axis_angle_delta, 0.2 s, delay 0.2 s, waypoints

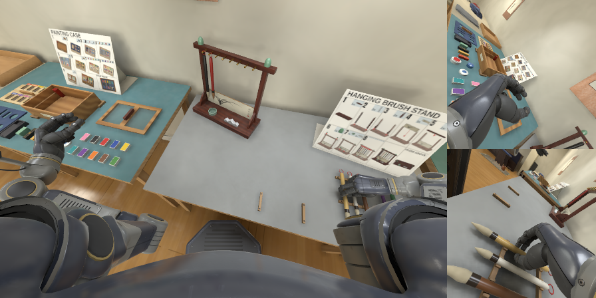R 286 -532 25, 5 18 -98, 26 95 19, 11, tips 15 34 125, 24 60 126, 6 60 125, -10 42 58, -22 41 53. L 439 481 320, 89 -46 -4, -46 -89 -1, 22, tips 15 -28 125, 24 -65 125, 6 -65 126, -10 -40 66, -22 -39 60. Base. Head 0 57. Camera 102 -1 675, 54 0 -84, 0 -100 0

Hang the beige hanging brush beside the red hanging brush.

right position: 0.0 0.0 2.0; rotation: -0.12 -0.95 0.27 0.6; gripper: 0.0; thumb: 0.0 0.7 -0.2; index: -0.1 -0.4 -0.1; middle: 0.0 -0.3 -0.2; ring: 0.0 -0.2 0.1; little: 0.1 -0.1 0.1
left position: 0.0 0.1 0.0; rotation: -0.87 -0.46 -0.18 0.4; gripper: 2.2; thumb: 0.0 0.0 0.0; index: 0.0 0.0 0.0; middle: 0.0 0.0 0.0; ring: 0.0 0.0 0.0; little: 0.0 0.0 0.0
base: 0.0 0.0 0.0
